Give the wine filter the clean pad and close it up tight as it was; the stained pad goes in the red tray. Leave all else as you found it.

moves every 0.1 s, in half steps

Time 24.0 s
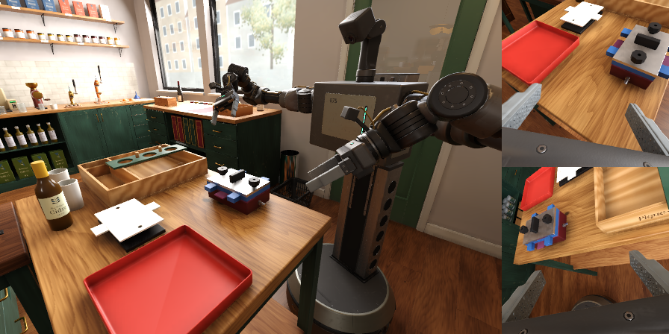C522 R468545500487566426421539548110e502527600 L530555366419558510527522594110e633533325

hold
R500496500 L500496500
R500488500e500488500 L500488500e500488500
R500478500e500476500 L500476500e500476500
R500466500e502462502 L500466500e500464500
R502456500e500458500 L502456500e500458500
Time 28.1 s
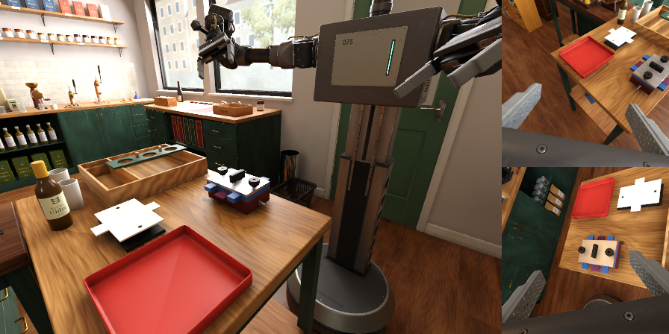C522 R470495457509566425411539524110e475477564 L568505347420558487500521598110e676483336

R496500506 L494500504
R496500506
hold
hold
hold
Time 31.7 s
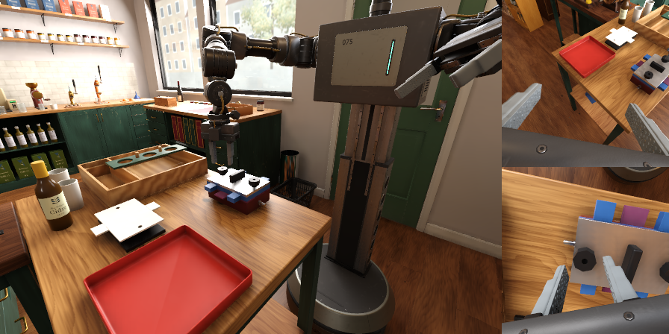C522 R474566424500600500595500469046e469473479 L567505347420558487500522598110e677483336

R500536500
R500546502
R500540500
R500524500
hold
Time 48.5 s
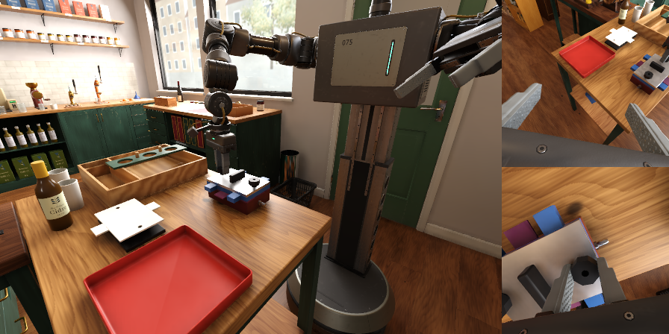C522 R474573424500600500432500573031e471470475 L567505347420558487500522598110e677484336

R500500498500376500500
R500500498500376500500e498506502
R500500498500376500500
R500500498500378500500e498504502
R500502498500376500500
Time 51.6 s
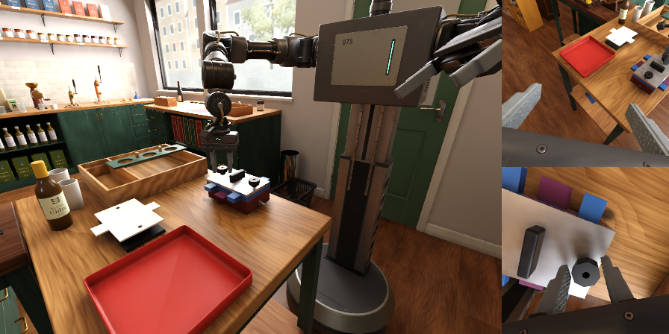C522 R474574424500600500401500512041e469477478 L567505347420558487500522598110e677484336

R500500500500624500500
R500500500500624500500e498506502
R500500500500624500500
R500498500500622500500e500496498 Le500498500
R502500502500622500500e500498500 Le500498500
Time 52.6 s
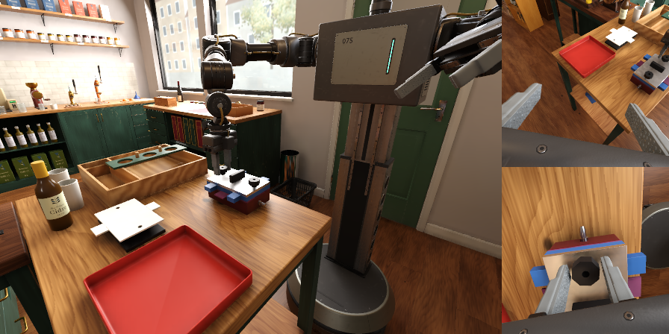C522 R474574424500600500567500574041e469480479 L567505347420558487500522598110e677483336

R502498500500622500500e500496498
R500500502500624500500e500498500
R500500500500622500500e502500500
R500500500500624498500e500498500
R500500500500624498500
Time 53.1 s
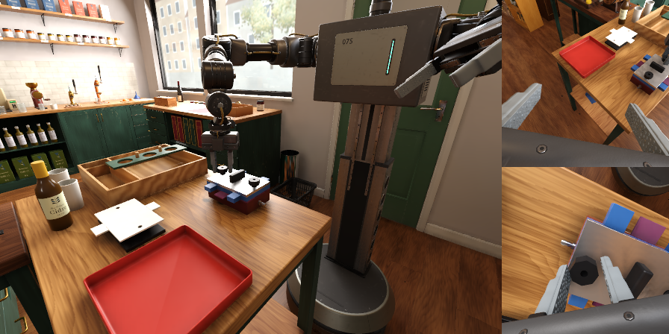C522 R474574424500600500598500480041e469480479 L567505347420558487500522598110e677483336

R500500500500624500500e500498498
R500500500500616500500
R500500500500576500500e500496498
R500500502500534500500
hold
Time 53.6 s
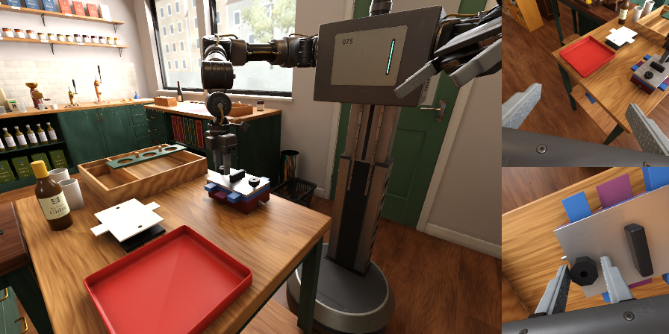C522 R474574424500600500566500424041e469480479 L567505347420558487500522598110e677484336

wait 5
R500502502
hold
hold
hold
R500498500500500500460
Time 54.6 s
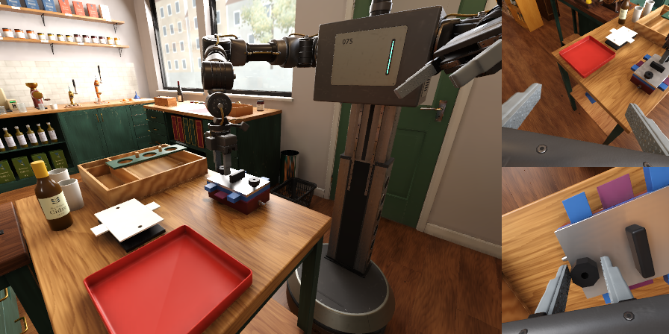C522 R474574424500600500565500424041e469480479 L567505347420558487500522598110e677484336

R500498500500498500500
R500500500500488500500
R500500500500472500500
R502500498500436500500
R502500498500404500500
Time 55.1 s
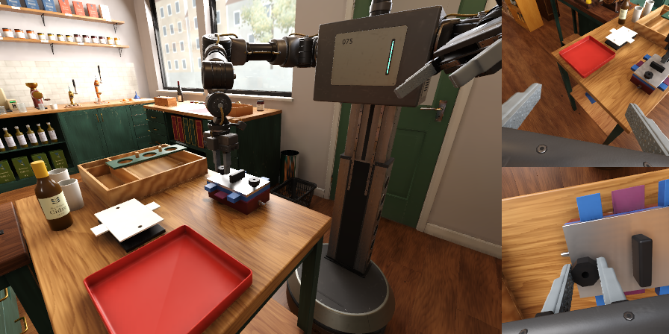C522 R474574424500600500579500438031e469480479 L567505347420558487500522598110e677484336

R502500498500382500500e502478494
R502500498500378500500
R502500498500376500500
R502500498500376500500e507472487
R502500498500374500500
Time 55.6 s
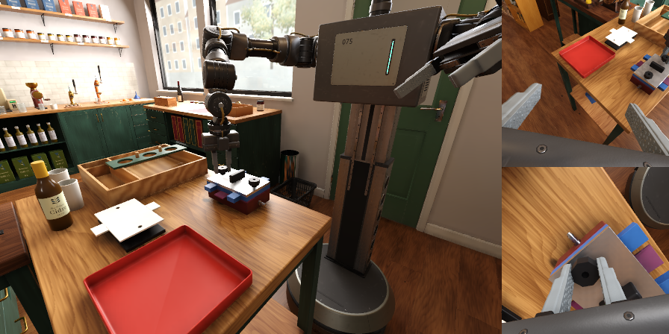C522 R474574424500600500594500534031e470474477 L567505347420558487500522598110e677484336

R502500498500376500500
R502500498500378500500
R502500498500376500500e505490492
R502500498500376500500
R502500498500376500500e500502500
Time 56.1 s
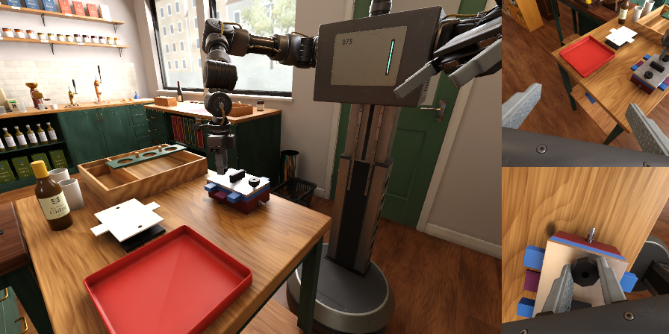C522 R474574424500600500508500600031e471470475 L567505347420558487500522598110e677484336

R502500500500376500500
R502500500500376500500e500504500
R502500500500376500500
R502500500500378500500e498504502
R502500500500378500500
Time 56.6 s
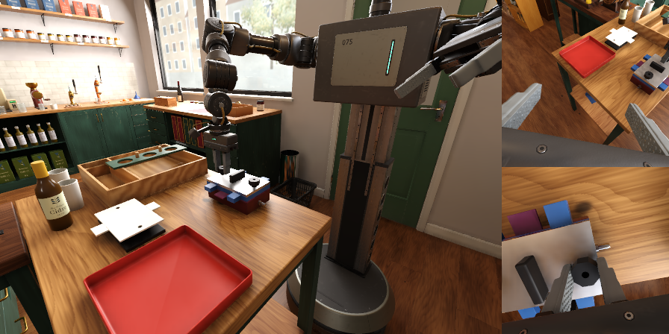C522 R474573424500600500418500558031e471469475 L567505347420558487500522598110e677484336

R502500500500376500500e498504502
R502500500500376500500e498508502
R502500500500378500500
R502500500500376500500e500500500
R502500500500376500500e500500500
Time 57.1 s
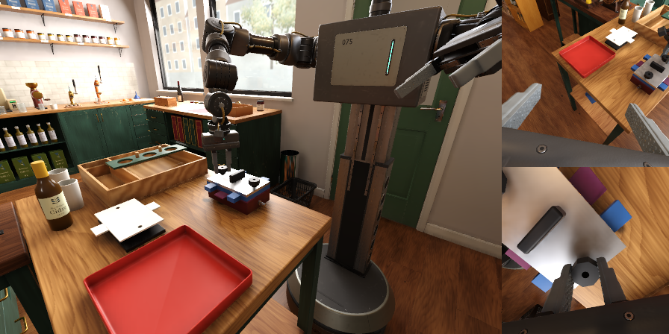C522 R474573424500600500409500458031e471470475 L567505347420558487500522598110e677484336

R502500500500378500500e498506502
R502500500500378500500
R502500500500376500500
R502500500500384500500
R502500500500422500500
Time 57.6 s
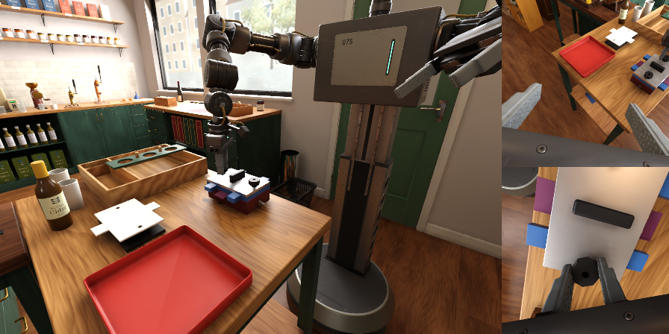C522 R474573424500600500486500401031e472468474 L567505347420558487500522598110e677484336

R502500500500466500500
hold
hold
hold
R502500498500502500510
hold
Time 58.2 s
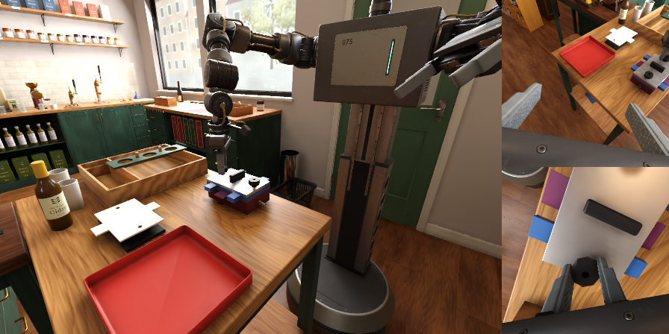C522 R474573424500600500493500400035e472467474 L567505347420558487500522598110e677484336

R502500500500512500500
R498500500500528500500
R498500500500564500500
R498500500500596500500
R500500502500618500500
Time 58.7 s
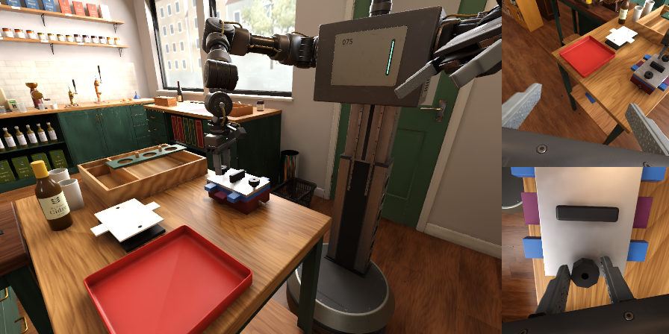C522 R474573424500600500448500415041e471469475 L567505347420558487500522598110e677484336

R500500502500624500500
R500500502500622500500
R500500500500622500500
R500500500500622500500
R500500500500624500500
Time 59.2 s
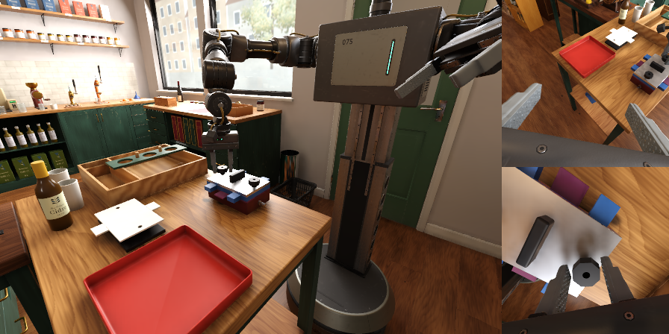C522 R474573424500600500400500502041e469476478 L567505347420558487500522598110e677484336

R500500500500624500500
R500500500500624500500
R500500500500622500500e498506502
R500500502500622500500e500498500 Le500498500
R500498500500622500500e500498498 Le500496500
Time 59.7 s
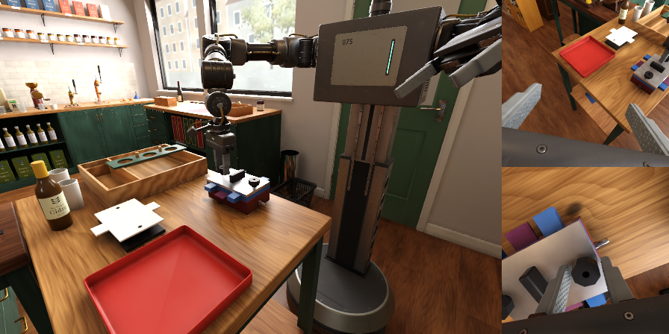C522 R474573424500600500451500587041e469480479 L567505347420558487500522598110e677484336

R500500500500624500500e500500500
R500502500500624500500
R500500500500622500500e500498500
R500500502500624500500e498500500
R500498500500624500500e500494498
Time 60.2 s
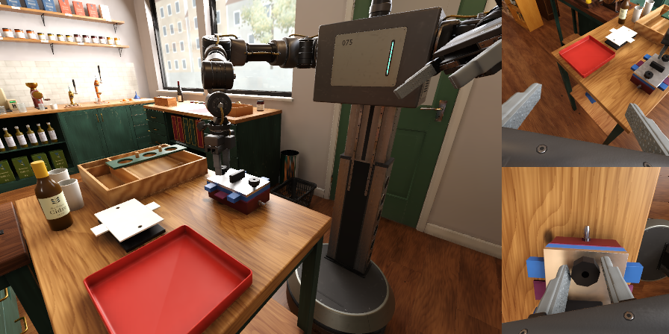C522 R474573424500600500551500586041e469480479 L567505347420558487500522598110e677484336

R500498500500624500500e500500500
R500502500500622500500e498502496
R500500500500622500500e502500500
R500500500500624498500e500502500 Le502496500
R500500502500624498500e500496498 Le500498500
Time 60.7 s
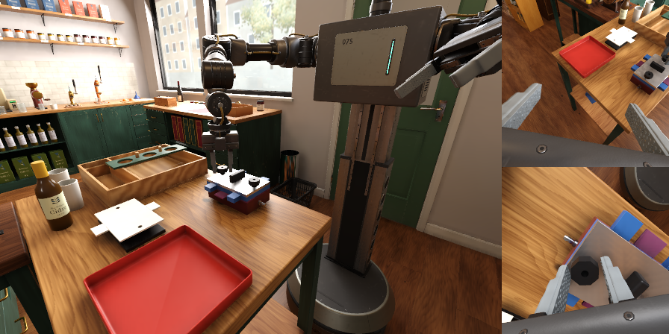C522 R474574424500600500600500501041e469480479 L567505347420558487500522598110e677483336

R500500502500624500500
R500498500500622500500e498510502
R502502500500614500500
R500500500500578500500
hold
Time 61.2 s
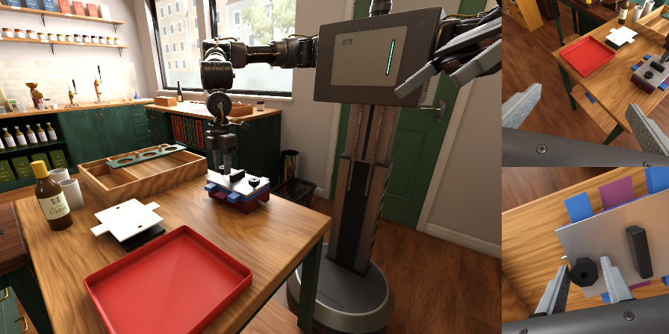C522 R474574424500600500566500425041e469483480 L567505347420558487500522598110e677483336

hold
hold
R502498500500498500460
hold
R500500500500488500500
R500500498498472500500
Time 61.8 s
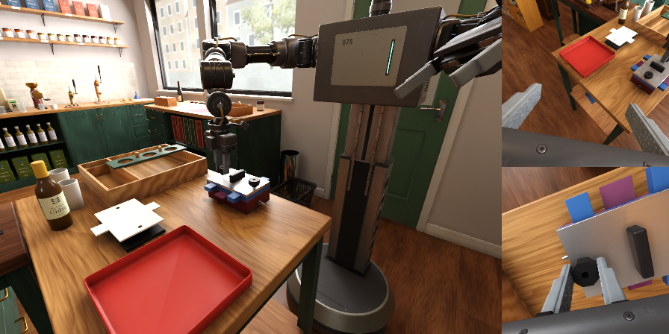C522 R474573424500600500569500428031e469483480 L567505347420558487500522598110e677483336

R500500498500438500500e502484494
R500500498500404500500
R502500498500384500500
R502500498500378500500
R502500498500376500500e502472494
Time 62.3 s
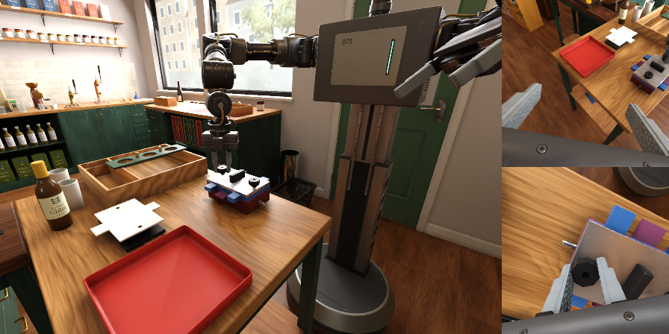C522 R474573424500600500600500492031e469479479 L567505347420558487500522598110e677483336

R502500498500376500500
R502500498500378500500
R502500498500378500500
R502500498500378500500e509474485
R502500498500378500500
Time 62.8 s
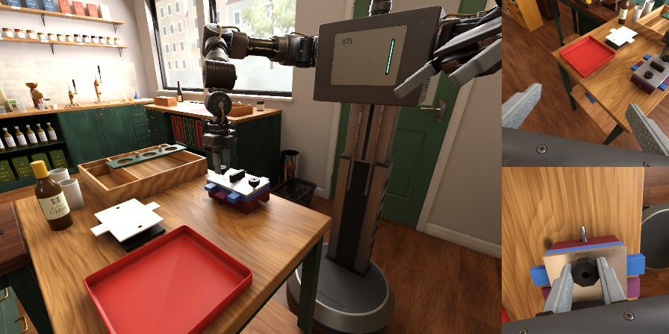C522 R474573424500600500549500587031e470473477 L567505347420558487500522598110e677483336

R502500498500378500500
R502500498500378500500e502492498
R502500498500376500500
R502500500500378500500e500500500
R502500500500378500500
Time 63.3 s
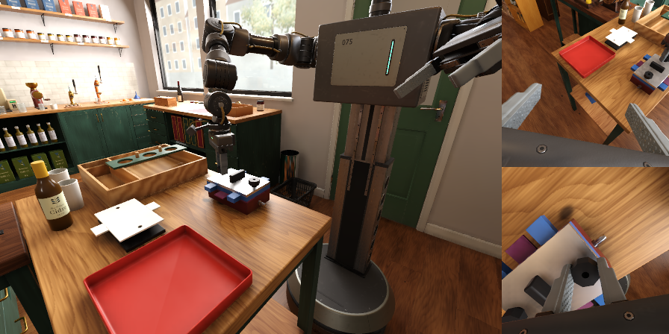C522 R474573424500600500451500587031e471469475 L567505347420558487500522598110e677483336

R502500500500378500500e498506502
R502500500500378500500
R502500500500378500500e498506502
R502500500500378500500
R502498500498386500500e496506506
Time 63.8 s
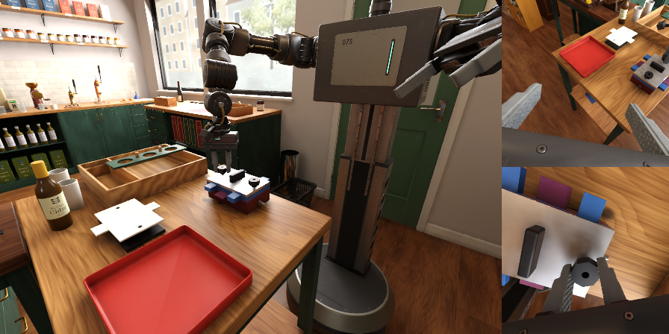C522 R474573424500600500400500503031e471470475 L567505347420558487500522598110e677483336

R502496500498424500500
R500494500500466500500
hold
hold
hold
